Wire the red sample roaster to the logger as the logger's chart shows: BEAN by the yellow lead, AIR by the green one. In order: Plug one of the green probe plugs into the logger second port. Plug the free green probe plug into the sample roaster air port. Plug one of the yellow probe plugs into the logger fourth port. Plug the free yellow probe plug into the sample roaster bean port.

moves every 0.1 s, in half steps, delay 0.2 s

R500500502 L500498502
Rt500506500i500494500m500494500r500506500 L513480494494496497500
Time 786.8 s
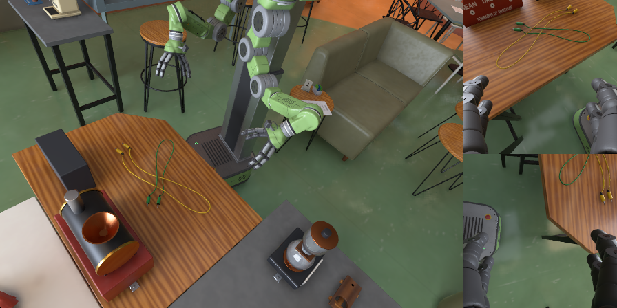C550 R468689511501589455423472443126t518426647i518574647m482574647r482426647e512667592 L554688410430571488484501599126t518574647i518426647m482426647r482574647e568666485

Rt500512500i500489500m500489500r500511500 L536452482485492493500
Rt500511500i500489500m500489500r500511500 L552430473480490490500
Rt500509499i500490499m500490499r500510499 L558424472480488490500
Rt500506500i500489500m500489500r500511500 L560422475480488490500
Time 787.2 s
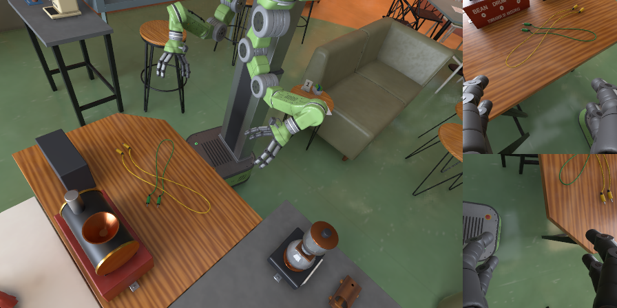C550 R468689511501589455423473443110t518437647i518563647m482563647r482437647e511667592 L560680406434572479480510597126t518574647i518426647m482426647r482574647e570664483

Rt500505500i500489500m500489500r500511500 L560420475478488488500
Rt500505500i500488500m500488500r500512500 L559420477478488486500
Rt500507500i500489500m500489500r500511500 L561420479480488486500
Rt500508500i500489500m500489500r500511500 L563416481480488488500
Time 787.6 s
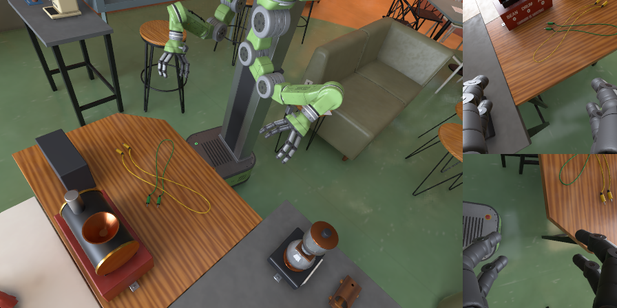C550 R468689511501589455423472443090t518445647i518550647m482550647r482450647e512667592 L573664400443573462473527593126t518574647i518426647m482426647r482574647e575660479

Rt500508500i500488500m500488500r500512500 L562414483480488488500
Rt500509500i500488500m500488500r500512500 L564414486480488486500e532466480
Rt500509500i500488500m500488500r500512500e500500500 L565412488481488484500e532460484
Rt500509500i500488500m500488500r500512500 L548434493486490489500
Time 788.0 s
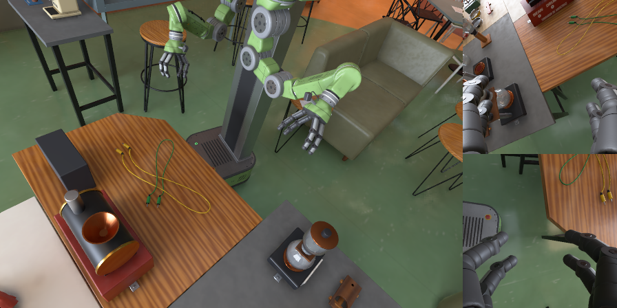C550 R468689511501589455423473443069t518453647i518538647m482538647r482462647e512667592 L585649395452572449469540586126t518574647i518426647m482426647r482574647e580655475

Rt500511500i500488500m500488500r500512500 L521468498493494495500
Rt500512500i500487500m500487500r500513500 L504492501
Rt500512500i500494500m500494500r500506500
Rt500512500i500494500m500494500r500506500
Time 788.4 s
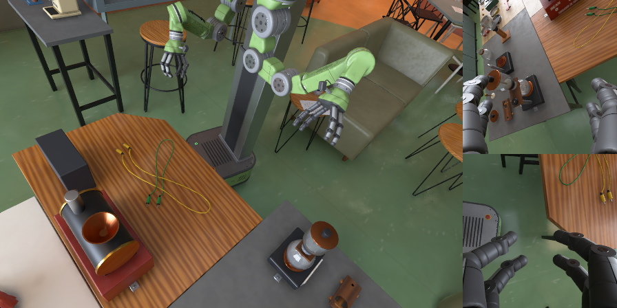C550 R468689511501589455423472443038t518468647i518522647m482522647r482478647e512667592 L594638393460570441467549581126t518574647i518426647m482426647r482574647e585649472

Rt500512500
Rt500511496i500481493m500481493r500519493
R501498504t500502500i500498500m500498500r500502500 L499498504
Rt500505499i500494498m500494498r500506498
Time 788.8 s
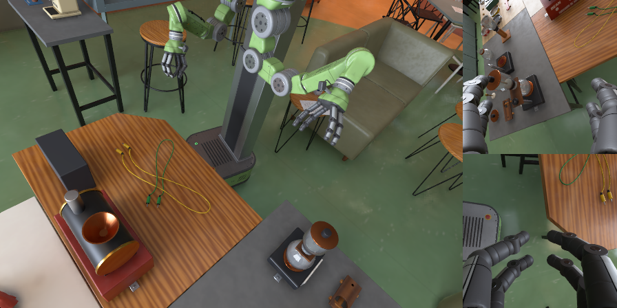C550 R468689511501589455423472443013t518483646i518513646m482513646r482487646e512667592 L594638393460570441467549581126t518574647i518426647m482426647r482574647e585649472

Rt500500502i500508503m500508503r500492503
Rt500500501 L499500504
hold
hold
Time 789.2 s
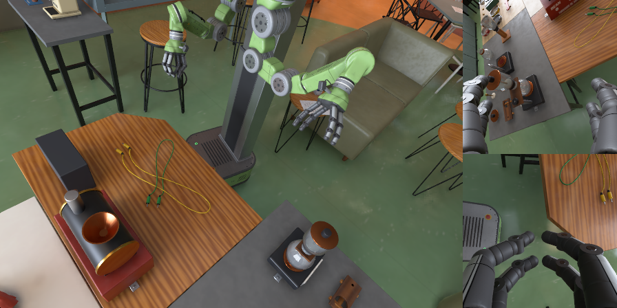C550 R469689511501589455423472443010t518486646i518512646m482512646r482488646e512667592 L594638394460570441467549581126t518574647i518426647m482426647r482574647e585649472

B501505502
B502514506
R500500500 B503525511
B505533515
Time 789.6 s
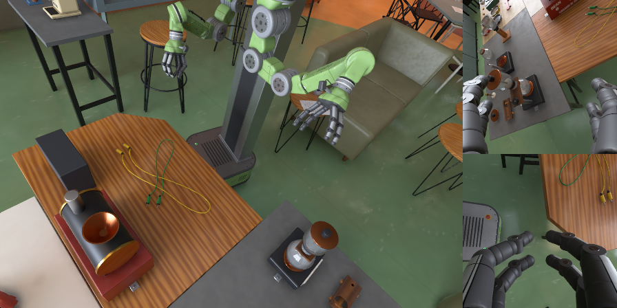C550 R469688510502589455423472442015t518485647i518515647m482516647r482484647e512667590 L595637393460570440467550580126t518574647i518426647m482426647r482574647e587649470

B506541518
B507548521
B507554523
B507556525
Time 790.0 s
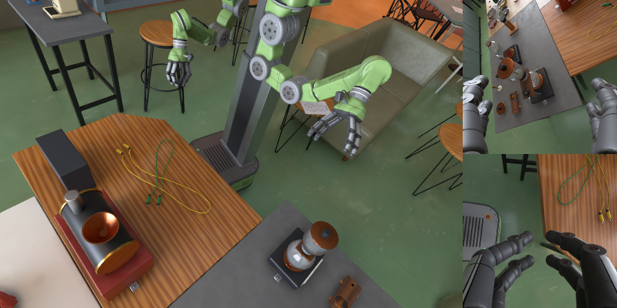C550 R477689493504589455426472439015t518485647i518516647m482516647r482484647e515667578 L608638381463570439463549579126t518574647i518426647m482426647r482574647e594649461

B507558526
B507559526
B507558525
L500498502 B507554524
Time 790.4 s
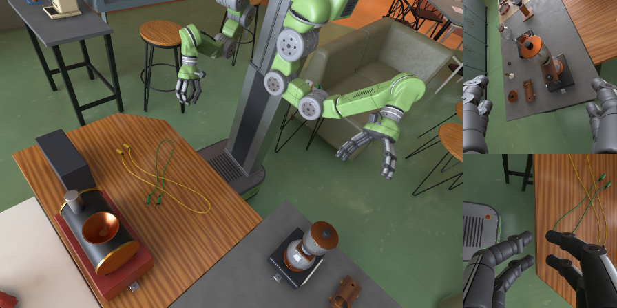C550 R494689461507589456431473433015t518485647i518516647m482516647r482484647e526667547 L633638361468570436457549576126t518574647i518426647m482426647r482574647e615649438

B507549522
B506544519
B505537516
B504528512
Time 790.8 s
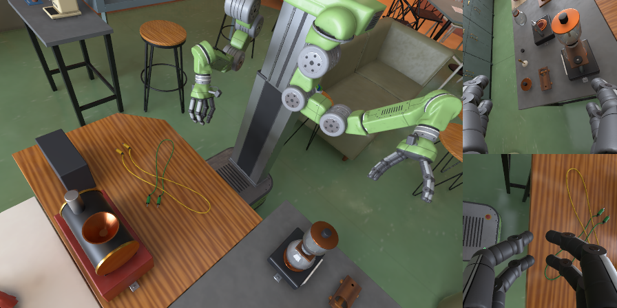C550 R509689437510590457436473429015t518485647i518516647m482516647r482484647e535667526 L655638347472570435452549573126t518574647i518426647m482426647r482574647e631649423

B503518508
B501509504
hold
hold
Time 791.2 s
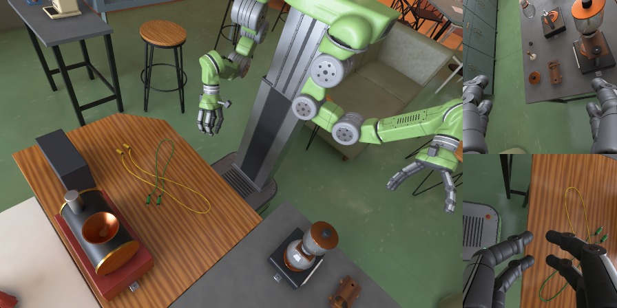C550 R516689428511590457438473427015t518485647i518516647m482516647r482484647e540667517 L664638341474570434450549572126t518574647i518426647m482426647r482574647e638649417

hold
hold
hold
hold
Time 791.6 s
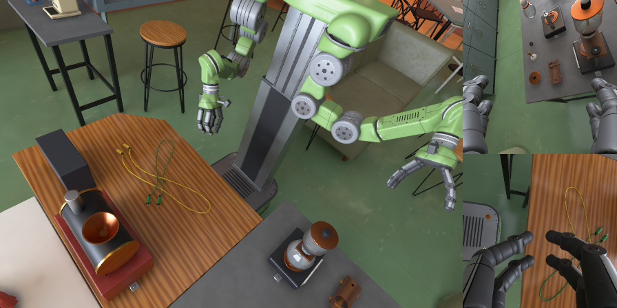C550 R515689429511589457437472427015t518485647i518516647m482516647r482484647e539667517 L663637343474570433450549571126t518574647i518426647m482426647r482574647e638649417

hold
hold
hold
hold
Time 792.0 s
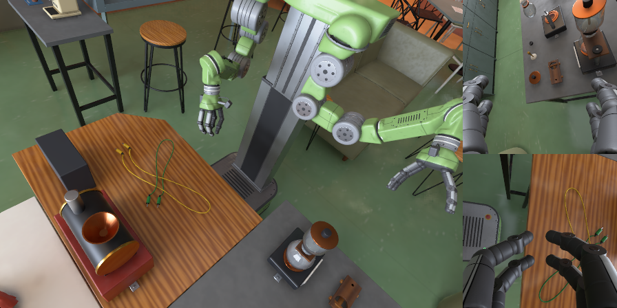C550 R515689429511590457438472427015t518485647i518516647m482516647r482484647e539667517 L664638342474570434450549571126t518574647i518426647m482426647r482574647e638649417

R484492489497504493500
R469486472494510487500
R451480456490516480500
R439474446484520475500
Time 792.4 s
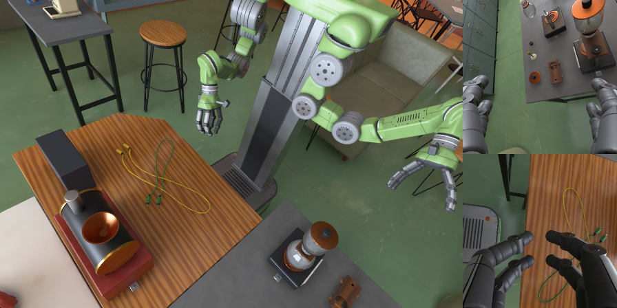C550 R512687426514588455434474429015t518484647i518516647m482516647r482484647e538666514 L664638342474570434450549571126t518574647i518426647m482426647r482574647e638649417

R432470442483524472500
R432472442481524474500
R433472444478524475500
R435474445478524477500
